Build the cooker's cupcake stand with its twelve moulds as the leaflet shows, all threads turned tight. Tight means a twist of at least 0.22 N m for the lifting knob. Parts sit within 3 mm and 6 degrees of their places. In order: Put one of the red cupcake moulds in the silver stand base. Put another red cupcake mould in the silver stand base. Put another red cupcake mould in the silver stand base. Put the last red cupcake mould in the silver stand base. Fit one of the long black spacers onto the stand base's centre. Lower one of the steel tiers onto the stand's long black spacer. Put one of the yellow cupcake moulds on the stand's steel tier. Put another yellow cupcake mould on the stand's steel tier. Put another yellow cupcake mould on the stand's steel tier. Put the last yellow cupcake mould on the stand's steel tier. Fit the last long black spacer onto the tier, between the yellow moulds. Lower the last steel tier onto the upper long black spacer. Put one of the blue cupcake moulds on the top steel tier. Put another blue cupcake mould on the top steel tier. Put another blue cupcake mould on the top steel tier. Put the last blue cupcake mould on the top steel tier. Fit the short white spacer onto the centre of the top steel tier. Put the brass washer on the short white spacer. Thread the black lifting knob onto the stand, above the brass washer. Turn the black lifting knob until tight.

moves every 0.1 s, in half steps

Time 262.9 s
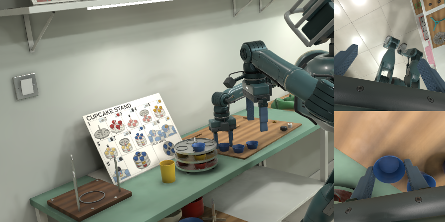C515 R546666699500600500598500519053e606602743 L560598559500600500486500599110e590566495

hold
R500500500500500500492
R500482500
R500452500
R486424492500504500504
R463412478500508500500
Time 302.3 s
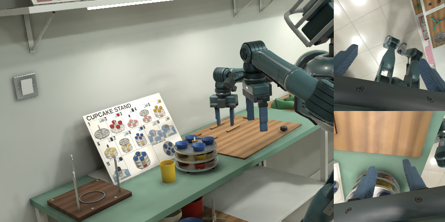C515 R552638694499600500592500462048e603596742 L560598559500600500486500599110e590566495

R606518577499484499500
R606518577499484499500
R606518577500484497500
R606518577500484497500
R605516576499484499500
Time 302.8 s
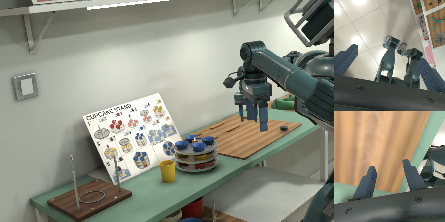C515 R580643715500600500597500476048e641587752 L560598559500600500486500599110e590566495

R604516577500482500500
R604516577500484500500e641444463
R604516577499484499500e631452450
R602516576499484499500e614456441
R599516573501486499500e594460439
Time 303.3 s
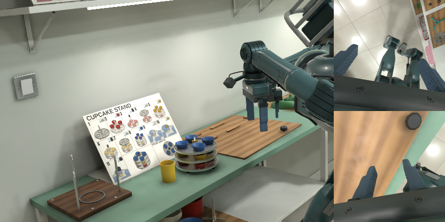C515 R608647735500600499600500491048e677573742 L560598559500600500486500599110e590567495

R588520565500490500500e575470444
R572524555500494500500
R553530541501496499500
R533536524
R517530511
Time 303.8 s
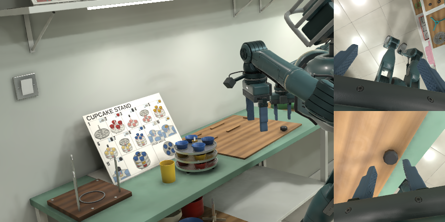C515 R623655746500600500600500495048e689568732 L560598559500600500486500599110e590566495

R504514504500500500500
hold
hold
R500500500
R500510500
R501528499
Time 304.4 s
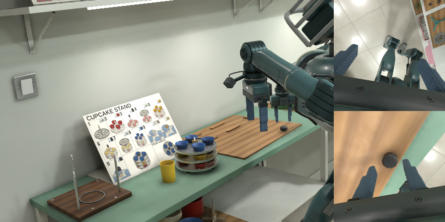C515 R623657747500600500600500495048e689568733 L560598559500600500486500599110e590566495

R500538497
R500538497e483514514
R500532500e489514511
R500524500
R500516500
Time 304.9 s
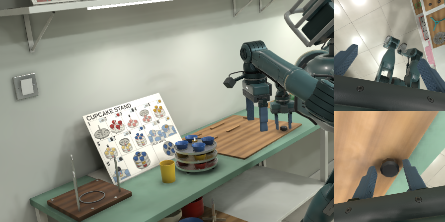C515 R623666746500600500600500495048e686570736 L560598559500600500486500599110e590566495

hold
hold
hold
R500500500500500500476
hold
hold
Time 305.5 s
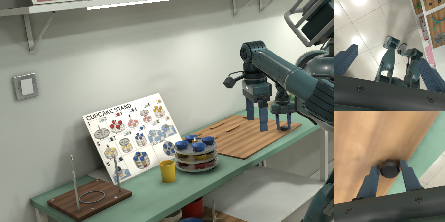C515 R623667746500600500600500495039e685570736 L560598559500600500486500599110e590566495

hold
hold
hold
R500480500
R499446499500500500490
R482424485500494500500
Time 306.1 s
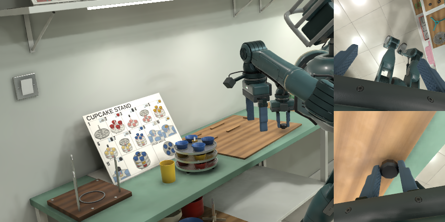C515 R623661746500600500600500495032e687569734 L560598559500600500486500599110e590566495

R447424462499482499500e490506510
R419442442499470499500
R401462430500458500500
R394476423500450500500
R391480423500448500500
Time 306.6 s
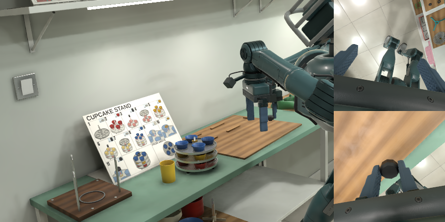C515 R602647731500600500597500525032e673574744 L560598559500600500486500599110e590566495

R391482423500448500500
R392480424500448500500
R392480424499448501500
R392480424499448501500
R392480421500450503500e347540484
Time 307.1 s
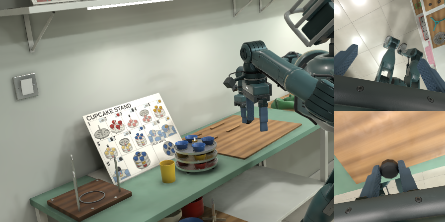C515 R573642710501600499574500568032e635590752 L560598559500600500486500599110e590566495

R392480421501450501500e353530470
R391478423500448500500e363524457
R392480421499448501500e368512443
R394480423499448501500e379502434
R394480423499448501500
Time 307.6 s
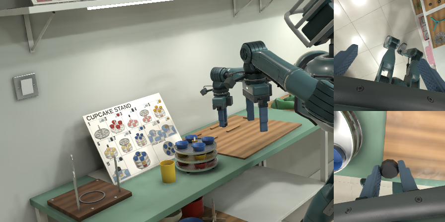C515 R547637691501600500539500592032e598595739 L560598559500600500486500599110e590567495

R394482423499452501500
R399486426500456503500
R406490433500464503500
R419496442500478503500
R435500455500490503500
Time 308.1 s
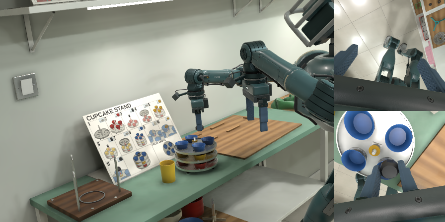C515 R518633670501600500499500600032e575592717 L560598559500600500486500599110e590566495

R450502465
R466502478
hold
R497502500
hold
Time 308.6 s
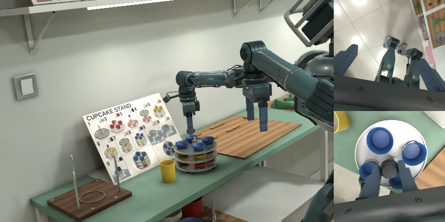C515 R511634665500600500498500600032e571591709 L560598559500600500486500599110e590566495

hold
hold
hold
R504502501
R507506501
R508508500
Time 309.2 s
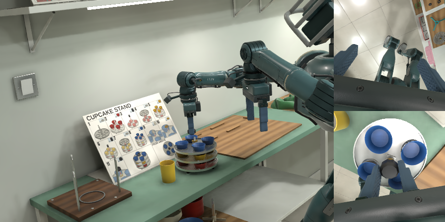C515 R512635665500600500498500600032e571591710 L560598559500600500486500599110e590566495

R508506500
R508506500
R508506500
R506508500
R504510501
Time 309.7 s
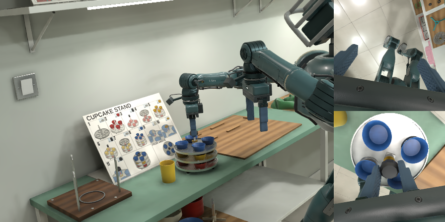C515 R514637665500600500498500600032e572592711 L560598559500600500486500599110e590566495

R501512501
R500512500
R500512500
R500498500
hold
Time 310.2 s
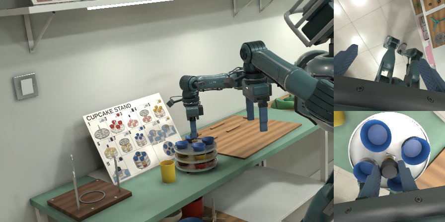C515 R514638665500600500498500600032e572594712 L560598559500600500486500599110e590566495

hold
hold
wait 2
R499490499
R494480500
R487480501
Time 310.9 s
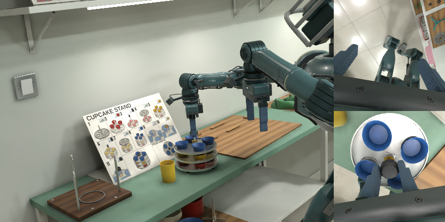C515 R513636665500600500498500600032e572592711 L560598559500600500486500599110e590566495

R483486500
R489494500
hold
R499500501
hold
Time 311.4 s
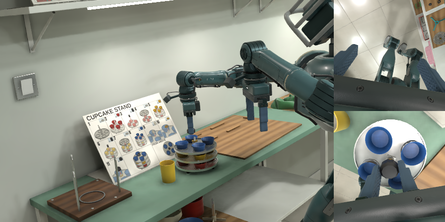C515 R511634665500600500498500600032e571591710 L560598559500600500486500599110e590566495

R500500500
R504502499
R508506500
R508508500
R508506500
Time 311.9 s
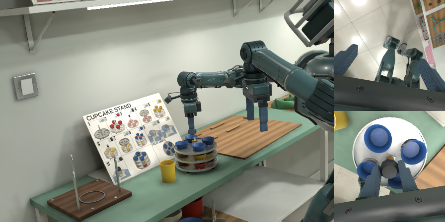C515 R512635665500600500498500600032e572591710 L560598559500600500486500599110e590566495

R508506500
R508508500
R504508501
R501510501
R500510500
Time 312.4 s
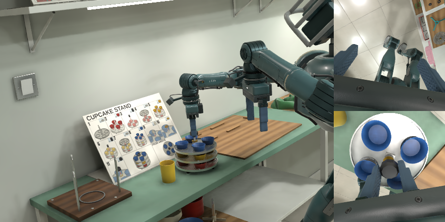C515 R514637666500600500498500600032e572593712 L560598559500600500486500599110e590566495

R500512500
R500512500
R500500500
hold
hold
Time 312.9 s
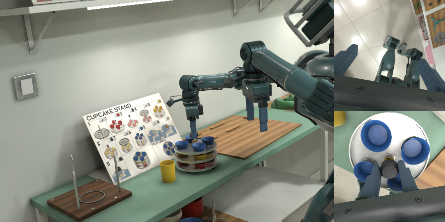C515 R514638665500600500498500600032e572593712 L560598559500600500486500599110e590566495

hold
hold
hold
R497488500
R494478500
R489480500
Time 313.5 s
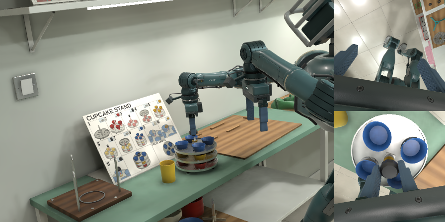C515 R513635665500600500498500600032e572592711 L560598559500600500486500599110e590566495

R484486501
R489492500
hold
hold
hold
R501502501499500501500
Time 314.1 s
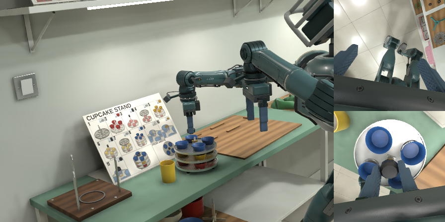C515 R511633665500600500498500600032e571591710 L560598559500600500486500599110e590566495

R504506501
R507508501
R508508500501500501500
R508508500
R508506500
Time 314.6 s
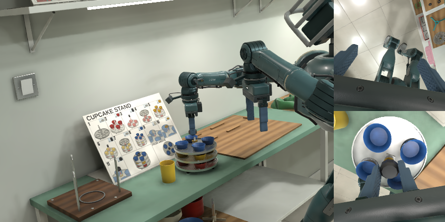C515 R513635666498600500498500600032e572592712 L560598559500600500486500599110e590566495

R507508499
R504510499
R501510499
R500510500
R500512500
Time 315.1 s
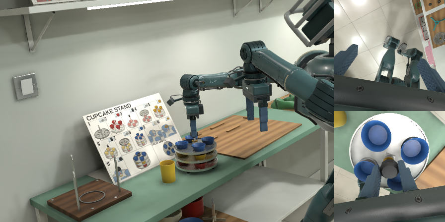C515 R514638665498600500498500600032e573593712 L560598559500600500486500599110e590566495

R500500500
hold
hold
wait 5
R500500500
R500502500
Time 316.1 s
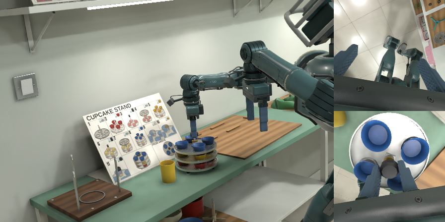C515 R514638665498600500498500600032e573593712 L560598559500600500486500599110e590566495

R500504500
R500506500
R500508500
R500508500
R500508500
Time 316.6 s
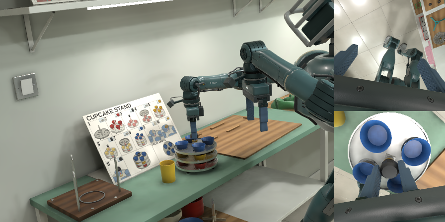C515 R514639665499600500498500600032e573594712 L560598559500600500486500599110e590566495

R500508500
R500506500
R500506500
hold
R500500500
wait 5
R500500500497518500500
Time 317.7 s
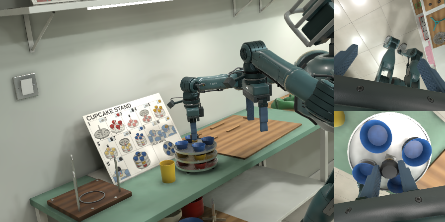C515 R514640665498600500498500600032e573594712 L560598559500600500486500599110e590566495

R500502500497556500500
R500502500497586500500
R500502500497596500500
R500504500497596500500
R500502500496596501500
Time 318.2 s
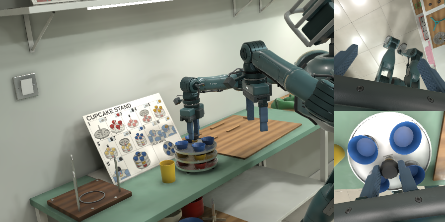C515 R514640665499600500564500577032e573595712 L560598559500600500486500599110e590566495

R500502500497598503500
R500502500497598503500
R500502500499596501500
R500502500499596501500
R500502500499598501500
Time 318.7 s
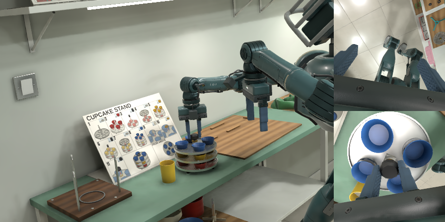C515 R514640665499600500600501498032e573597711 L560598559500600500486500599110e590566495

R500502500499598501500
R500502500500596503500
R500502500500596503500
R499502499499598501500
R499502499499598501500
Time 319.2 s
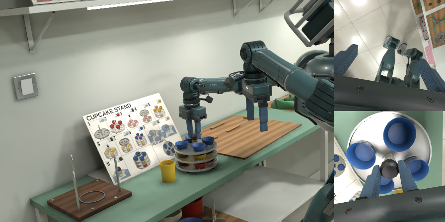C515 R514640665499600499560500420032e573599711 L560598559500600500486500599110e590566495

R499502499499596501500
R499502499499596501500
R499502499499598501500
R499502499499598501500
R499502499499596501500
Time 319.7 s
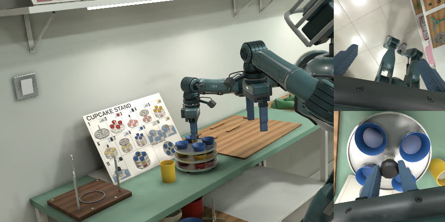C515 R514640665499600500475499403032e573601710 L560598559500600500486500599110e590566495

R499500499499596501500
R499502499499598501500
R497502500499598501500
R497502500499596501500
R497500500499596501500
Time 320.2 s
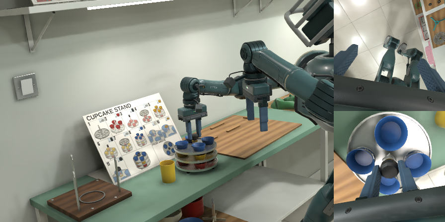C515 R514640665499600500409499459032e573603709 L560598559500600500486500599110e590566495

R497502500497598503500
R497502500497598503500
R497502500499594501500
R497502500499564501500
R499502501500526503500
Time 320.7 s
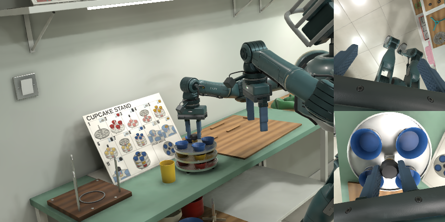C515 R514640665499600499407500538032e573606708 L560598559500600500486500599110e590566495

hold
hold
R499500501501454501510e500474514
R499502501501408501500e500456523
R500500500501390501500
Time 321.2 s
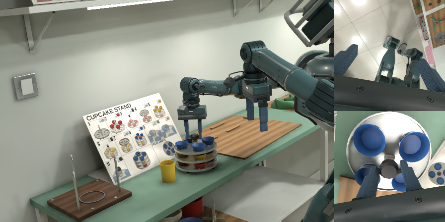C515 R514640665499600500400499508042e573601710 L560598559500600500486500599110e590566495

R501500499500388500500
R500498500500388500500
R500500503501388501500
R500500500501388501500
R500500500500388500500
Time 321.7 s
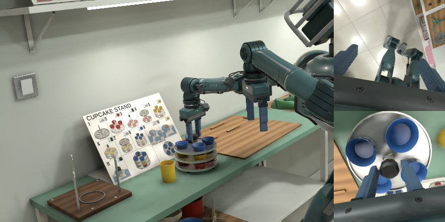C515 R514640665498600500442499418042e573598712 L560598559500600500486500599110e590566495

R500500500500388500500
R500500500501390501500
R500500500501390501500
R500498500503388500500
R500500500501388499500
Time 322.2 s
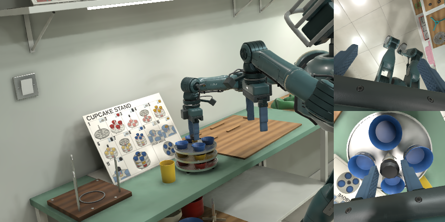C515 R514640665498600500541501409042e573595712 L560598559500600500486500599110e590566495

R499500499501388499500
R500500500500388500500
R500500500500388500500
R500500500500388500500
R500500500501388501500
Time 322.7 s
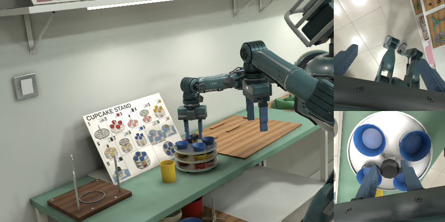C515 R514640665499600499598501478042e573594713 L560598559500600500486500599110e590566495

R500500500501388501500
R500500500501388499500
R500500500501388499500
R500500500501388501500
R500500500501390501500
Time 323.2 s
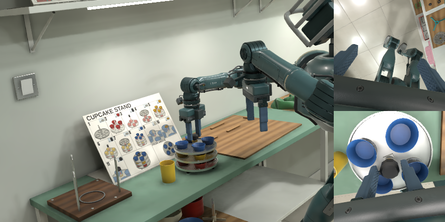C515 R514640665498600499560502580042e573592713 L560598559500600500486500599110e590566495

R500500500501390499500
R500500500501388499500
R500500500500396500482
R501500501500438500500
R500500500500490500500
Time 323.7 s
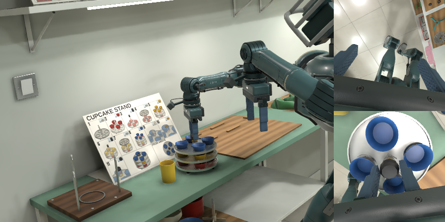C515 R514640665499600499476501597034e573591713 L560598559500600500486500599110e590566495

R500500500500548500500
R500500500500590500500
R500500500500608500500
R500500500500612500500
R500500500500612500500
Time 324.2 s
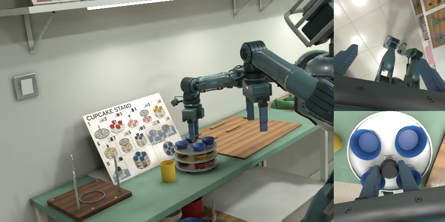C515 R514640665498600500549501587033e573592713 L560598559500600500486500599110e590566495

R500500500497612500500
R500500500497612500500
R500500500499614501500
R500500500499614501500
R500500500499612501500
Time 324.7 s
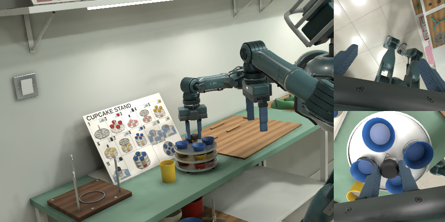C515 R514640665499600500600501502033e573593712 L560598559500600500486500599110e590566495

R500500500499612501500
R499500499499612501500
R500500500499612501500
R500500500499612501500
R500500500499612501500
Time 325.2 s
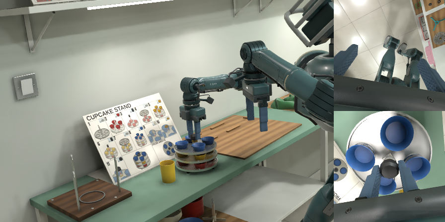C515 R514641665499600500552500415033e573595712 L560598559500600500486500599110e590566495

R500500500499612501500
R500500500499612501500
R500500500499614501500
R500500500499614501500
R500500500499612501500e501518496
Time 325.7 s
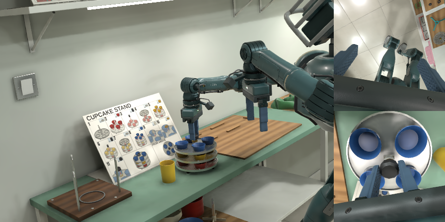C515 R514641665499600500453499412033e573596712 L560598559500600500486500599110e590566495

R499500499499612501500
R500500500499612501500
R500500500497612503500
R500500500497612503500
R499500499497612503500
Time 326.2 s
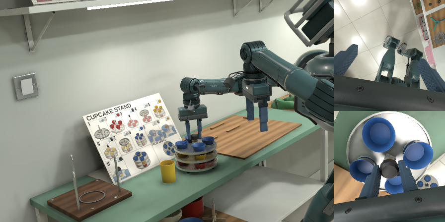C515 R514641665499600500401499486033e573600711 L560598559500600500486500599110e590566495

R497500500499606501500
R499500499499566501500
R500500500499524501500
hold
hold
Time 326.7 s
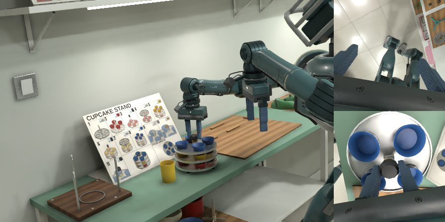C515 R514641665499600499411499545033e573602710 L560598559500600500486500599110e590566495

R500500500501458501510
R500498500501414501508
R500498500500396500500
R499498501500394500500
R499500501501394501500
